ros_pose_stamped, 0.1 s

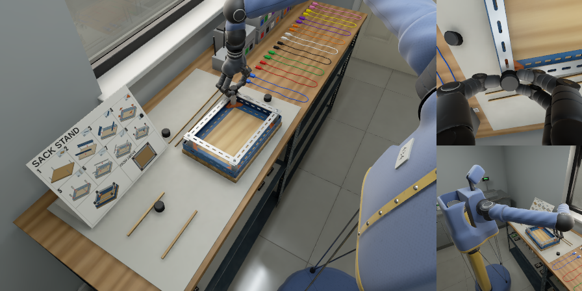R 684 -545 107, 0 0 -100, 48 88 0, 26, tips 0 -26 158, 15 22 160, -15 23 160. Base. Camera 369 443 987, 24 -59 -77, -94 -35 -2
pose: {position: {x: 0.6835, y: -0.5454, z: 0.1075}, orientation: {x: 0.250, y: 0.968, z: 0.000, w: 0.002}}
gripper: {position: 0.0261}
thumb: {thumb_x: 0.0000, thumb_y: -0.0261, thumb_z: 0.1581}
index: {index_x: 0.0152, index_y: 0.0223, index_z: 0.1603}
middle: {middle_x: -0.0152, middle_y: 0.0226, middle_z: 0.1601}
base: {forward: 0.0000, left: 0.0000, turn_left: 0.000}

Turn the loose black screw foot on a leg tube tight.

pose: {position: {x: 0.6831, y: -0.5474, z: 0.1077}, orientation: {x: 0.443, y: 0.897, z: 0.001, w: 0.002}}
gripper: {position: 0.0114}
thumb: {thumb_x: 0.0000, thumb_y: -0.0209, thumb_z: 0.1555}
index: {index_x: 0.0152, index_y: 0.0139, index_z: 0.1566}
middle: {middle_x: -0.0152, middle_y: 0.0149, middle_z: 0.1569}
base: {forward: -0.0001, left: 0.0000, turn_left: -0.001}
